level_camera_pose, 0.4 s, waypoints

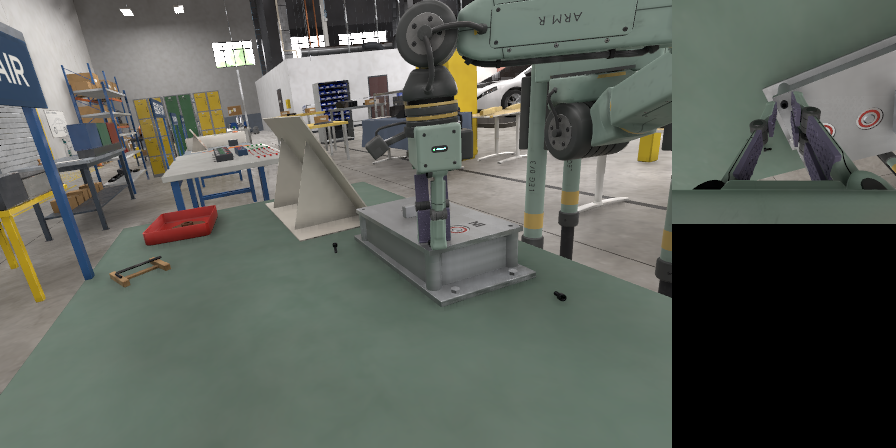R 116 185 486, 0 100 0, 5 0 100, 18. Base. Camera 1139, -4 30 95, 99 12 0
R529546371500600500505500600018 B500500500

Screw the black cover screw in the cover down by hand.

R528546373500600500420500561018
